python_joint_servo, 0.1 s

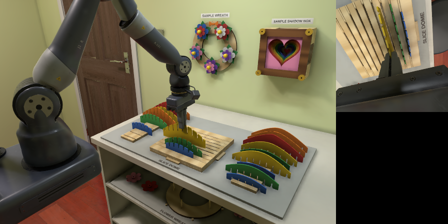R joints 22 42 92 -2 45 70, 473 -173 120, 1 -3 -100, -100 0 -1, 2. Torso joints 575. Base. Camera -189 -678 518, 70 61 -38, 64 -77 -5
arm.servo_j([0.383, 0.740, 1.603, -0.042, 0.780, 1.213])
arm.gripper.move(0.002)
torso.move(0.575)
base.move(0.000, 0.000, 0.000)

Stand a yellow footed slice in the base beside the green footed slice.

arm.servo_j([0.411, 0.762, 1.596, -0.049, 0.763, 1.190])
arm.gripper.move(0.000)
